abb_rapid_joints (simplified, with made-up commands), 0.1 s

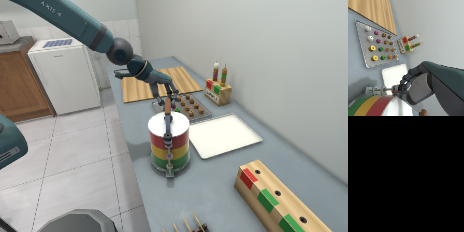R joints 41 23 110 5 -35, 496 -388 1038, -9 -37 -92, 97 -24 0, 16, tips 15 32 124, 25 61 125, 6 64 125. Torso joints 665. Base. Camera 41 -709 1382, 68 44 -58, 53 -85 -2
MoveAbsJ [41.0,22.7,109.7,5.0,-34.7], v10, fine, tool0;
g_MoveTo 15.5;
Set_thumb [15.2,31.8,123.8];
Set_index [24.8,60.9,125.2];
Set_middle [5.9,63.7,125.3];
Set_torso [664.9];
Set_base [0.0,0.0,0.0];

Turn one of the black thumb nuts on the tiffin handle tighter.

MoveAbsJ [41.2,23.0,108.8,6.8,-31.7], v80, fine, tool0;
g_MoveTo 1.0;
Set_thumb [18.1,60.7,111.9];
Set_index [21.8,47.0,120.1];
Set_middle [5.3,48.8,118.6];
Set_base [0.1,0.0,0.0];
